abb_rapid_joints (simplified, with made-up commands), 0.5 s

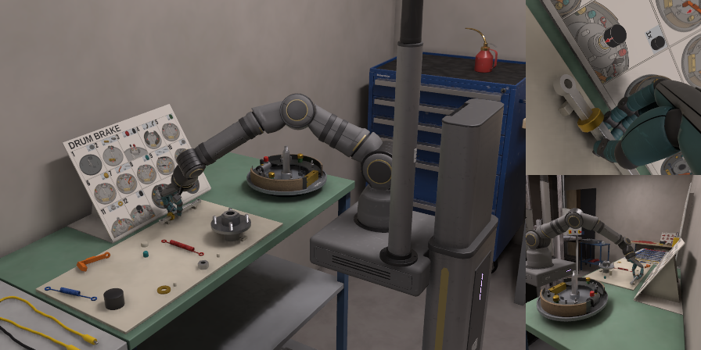R joints -13 55 29 71 -73 51 66, 602 222 885, 0 -26 -97, 100 1 -1, 5, tips 13 31 104, 20 48 106, 5 49 105. Torso joints 547. Base. Camera -597 1422 1689, 55 -74 -38, -81 -58 -3
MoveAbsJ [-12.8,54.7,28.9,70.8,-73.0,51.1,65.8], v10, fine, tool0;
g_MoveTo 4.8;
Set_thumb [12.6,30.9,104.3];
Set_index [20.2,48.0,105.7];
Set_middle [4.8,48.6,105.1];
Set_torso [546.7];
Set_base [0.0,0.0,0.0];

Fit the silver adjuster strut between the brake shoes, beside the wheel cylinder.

MoveAbsJ [-3.7,43.2,32.9,83.0,-71.4,49.9,63.4], v100, fine, tool0;
g_MoveTo 0.0;
Set_thumb [14.7,48.2,97.1];
Set_index [18.2,38.2,102.4];
Set_middle [4.4,41.3,101.4];
Set_base [0.0,-0.1,0.0];
